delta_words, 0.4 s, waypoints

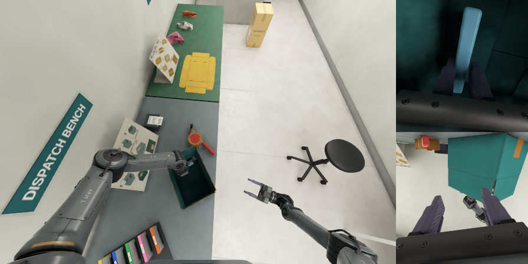R 305 874 57, -91 7 41, -38 25 -89, 64. L -108 932 178, -8 98 17, 41 19 -89, 26. Base. Head 0 64. Camera 1004, 0 90 44, 100 0 0

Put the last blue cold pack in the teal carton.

R right 0 L right 9 up 65 near 11 ccw 1 tipright 1 B500500500
